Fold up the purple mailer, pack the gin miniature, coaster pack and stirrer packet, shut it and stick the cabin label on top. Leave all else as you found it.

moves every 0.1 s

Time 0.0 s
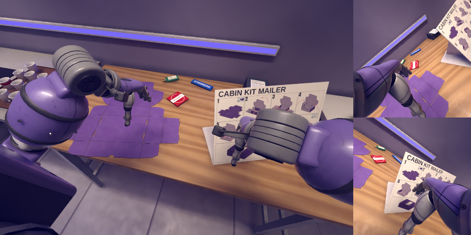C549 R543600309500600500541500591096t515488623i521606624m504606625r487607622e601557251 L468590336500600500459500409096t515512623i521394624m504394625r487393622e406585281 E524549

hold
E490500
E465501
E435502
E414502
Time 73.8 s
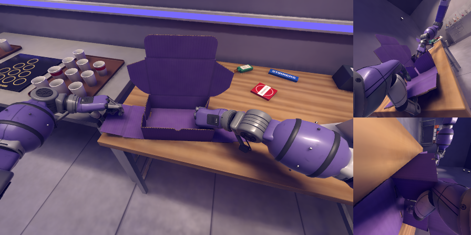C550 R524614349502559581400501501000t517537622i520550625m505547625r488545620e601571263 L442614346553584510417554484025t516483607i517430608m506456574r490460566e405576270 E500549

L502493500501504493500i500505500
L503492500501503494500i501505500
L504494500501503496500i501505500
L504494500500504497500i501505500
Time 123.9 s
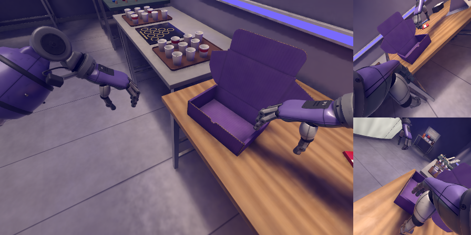C550 R564586305500600501433499574088t515495624i521598625m504598625r487599622e625530228 L455589339499600500404499471048t515485624i521422626m504422625r487421621e398562274 E500549

B494476538
B495480532
B496484526
B497488520
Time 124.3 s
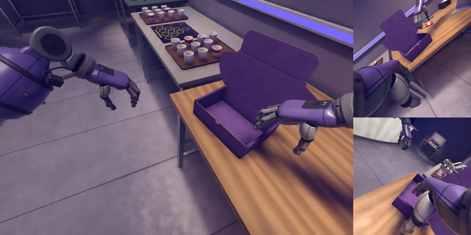C550 R564586305500600501433499574088t515495624i521598625m504598625r487599622e624530228 L455589339499600500404499471048t515485624i521422626m504422625r487421621e398562274 E500549

B498492513
B499496507
hold
hold
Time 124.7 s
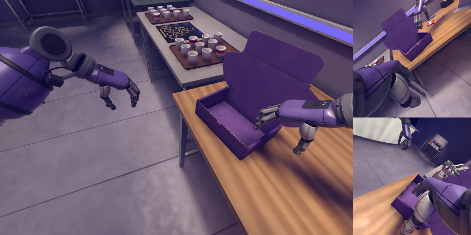C550 R564586305500600501433499574088t515495624i521598625m504598625r487599622e624530228 L455589339499600500404499471048t515485624i521422626m504422625r487421621e398562274 E500549

hold
hold
R520498485496493499500
R539497470491487498500
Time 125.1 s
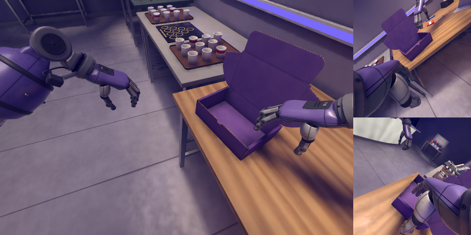C550 R566586303501600499430501572088t515495624i521598625m504598625r487599622e625528226 L455589339499600500404499471048t515485624i521422626m504422625r487421621e398562273 E500549

R550495462489484497500
R549495463489484497500
R550496467490486498500
R550498474491492498500
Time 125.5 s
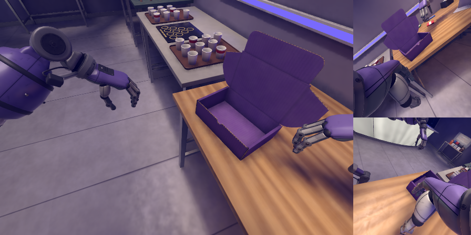C550 R586584288506599486417512555088t515495624i521598625m504598625r487599622e623519215 L455589339499600500404499471048t515485624i521422626m504422625r487421621e398562274 E500549

R554502489495504496500e498496488
R557506506499517495500e499499493
R557508518503525495500
R558510522504529494500
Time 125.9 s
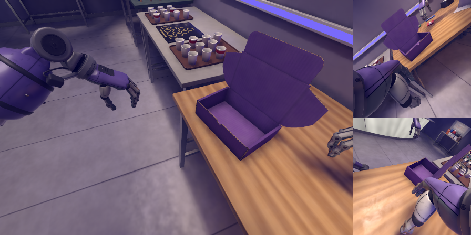C550 R608586288508598482429518568088t515495624i521598625m504598625r487599622e623518211 L455589339499600500404499471048t515485624i521422626m504422625r487421621e398562274 E500549

R559509524505531494500
R558510524506530494500
R560510525506531493500
R558510525506531493500
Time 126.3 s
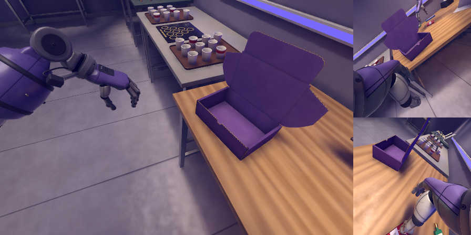C550 R632590298508599486465516592088t515495624i521598625m504598625r487599622e623519215 L455589339499600500404499471048t515485624i521422626m504422625r487421621e398562274 E500549

R557509525506531494500
R557509524506530494500
R558509524506530493500
R557510524506530493500
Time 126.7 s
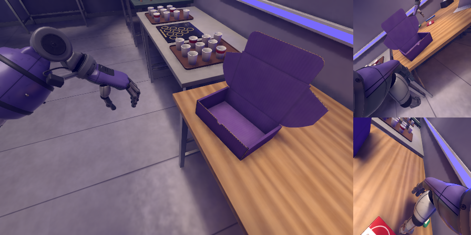C550 R655593308511599489507510599088t515495624i521598625m504598625r487599622e624525223 L455589339499600500404499471048t515485624i521422626m504422625r487421621e398562274 E500549

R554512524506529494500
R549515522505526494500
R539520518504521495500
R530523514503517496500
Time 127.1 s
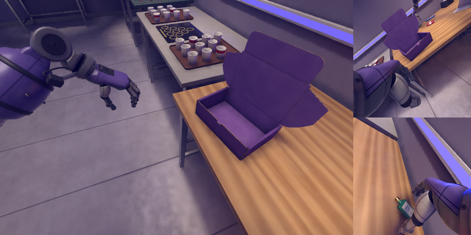C550 R675599316513599491543503590088t515495624i521598625m504598625r487599622e623537235 L455589339499600500404499471048t515485624i521422626m504422625r487421621e398562274 E500549

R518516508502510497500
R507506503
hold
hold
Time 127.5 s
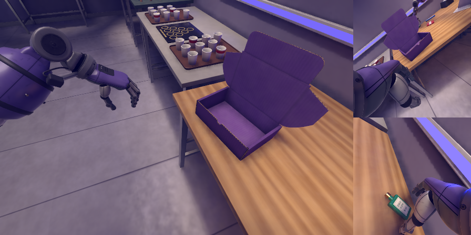C550 R680603318515599491550500586088t515495624i521598625m504598625r487599622e622541240 L455589339499600500404499471048t515485624i521422626m504422625r487421621e398562274 E500549

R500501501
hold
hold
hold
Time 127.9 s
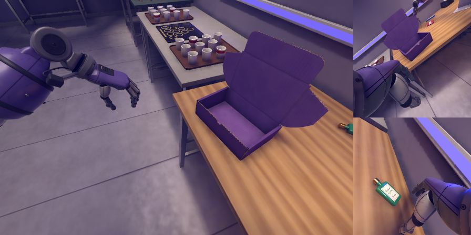C550 R680604318515598491550500586088t515495624i521598625m504598625r487599622e622541240 L455589339499600500404499471048t515485624i521422626m504422625r487421621e398562274 E500549

hold
R486504514500502500500
R472509528500503500500
R463512536500504500500
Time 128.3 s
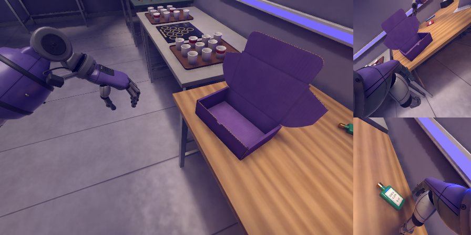C550 R675605324515599491552500585088t515495624i521598625m504598625r487599622e621543243 L455589339499600500404499471048t515485624i521422626m504422625r487421621e398562274 E500549

R466510533500504500500
R478506522
hold
hold
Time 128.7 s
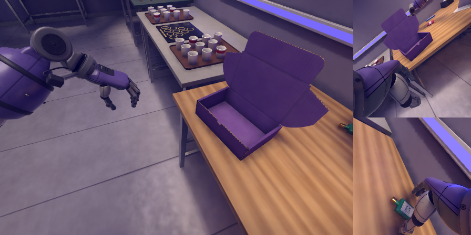C550 R665608333514599490555500583088t515495624i521598625m504598625r487599622e619546248 L455589339499600500404499471048t515485624i521422626m504422625r487421621e398562274 E500549

hold
R501509498500505500500t500504500i500497500m500497500r500498500
R502518497500510500500t500509500i500492500m500492500r500493500
R501523498500508500500t500513500i500488500m500488500r500489500
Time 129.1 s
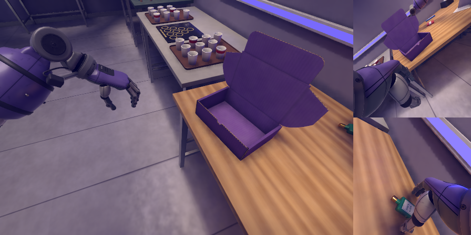C550 R666611332513599489561500579081t515499624i521595626m504595625r487597622e618548249 L455589339499600500404499471048t515485624i521422626m504422625r487421621e398562274 E500549

R501520499t500512500i500489500m500488500r500489500e497505505
R500512499t500512500i500489500m500488500r500489500
Rt500512500i500488500m500488500r500489500
Rt500511500i500488500m500488500r500488500
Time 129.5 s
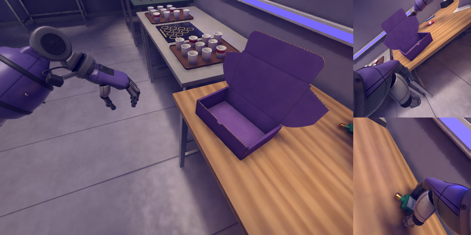C550 R666616332513599489563500578052t515514624i521581626m504580625r487583622e618549251 L455589339499600500404499471048t515485624i521422626m504422625r487421621e398562274 E500549

Rt500510500i500489500m500495500r500488500
Rt500497500i500494500m500495500r500494500
R500501500t500501499i500499499m500498499r500499499
Rt500509498i500497499m500497499r500498499
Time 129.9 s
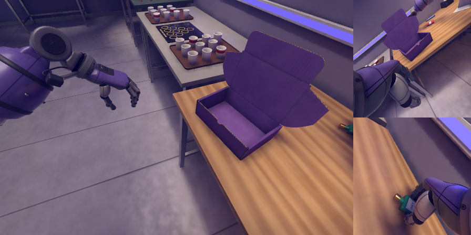C550 R666616332513599489563500578043t515516624i521573626m504573626r487574622e618549251 L455589339499600500404499471048t515485624i521422626m504422625r487421621e398562274 E500549

Rt501518497i500494499m500497499
Rt501517497i500493499m500496499
Rt500517497i500491498m500494498r501497500
Ri500490498m500493498
hold
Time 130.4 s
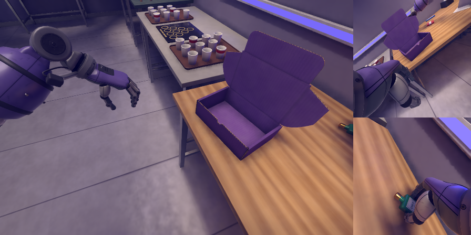C550 R666616332513599489563500578039t516519624i521573625m504573625r488574622e618549251 L455589339499600500404499471048t515485624i521422626m504422625r487421621e398562274 E500549

R500498500r500496499
R499487499
R496473497500497500500
R487461491499491501500
